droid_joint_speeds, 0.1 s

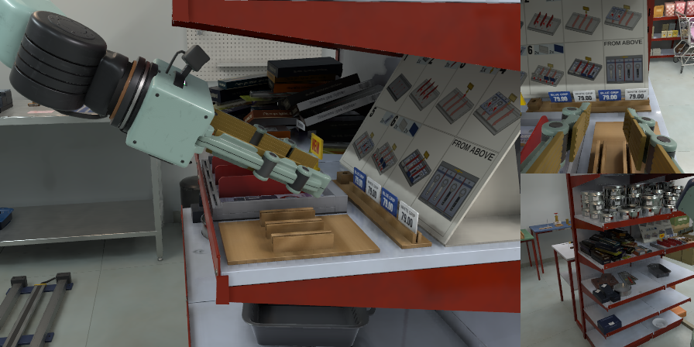R joints 51 47 69 76 50 90, 922 -715 411, 89 8 -45, -1 -98 -20, 49. Torso joints 21. Base. Camera 745 -1328 599, 18 94 -29, 98 -18 0

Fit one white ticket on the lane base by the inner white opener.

[0.04, 0.45, -0.78, 0.04, 0.24, 0.54, 0.68, 0.000, 0.000, 0.000, 0.00]
